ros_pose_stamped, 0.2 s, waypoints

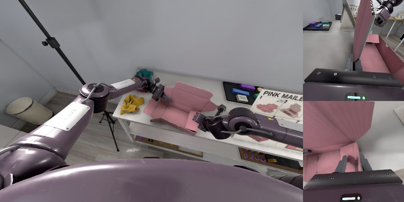R 384 -278 69, 57 -10 -82, -45 -87 -20, 40. L 525 -131 62, -43 -85 -31, -89 45 0, 3. Base. Head 0 54. Camera 126 -1 611, 58 0 -81, 0 -100 0
right_pose: {position: {x: 0.3840, y: -0.2783, z: 0.0687}, orientation: {x: -0.920, y: 0.250, z: -0.301, w: 0.025}}
right_gripper: {position: 0.0404}
left_pose: {position: {x: 0.5248, y: -0.1310, z: 0.0625}, orientation: {x: 0.423, y: -0.688, z: 0.309, w: 0.502}}
left_gripper: {position: 0.0032}
base: {forward: 0.0000, left: 0.0000, turn_left: 0.000}
head: {pan: 0.001, tilt: 0.949}

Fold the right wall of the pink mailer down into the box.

right_pose: {position: {x: 0.3865, y: -0.2814, z: 0.0590}, orientation: {x: -0.924, y: 0.243, z: -0.295, w: -0.002}}
right_gripper: {position: 0.0374}
left_pose: {position: {x: 0.5258, y: -0.1314, z: 0.0613}, orientation: {x: 0.423, y: -0.689, z: 0.309, w: 0.500}}
left_gripper: {position: 0.0000}
base: {forward: 0.0001, left: 0.0000, turn_left: 0.000}
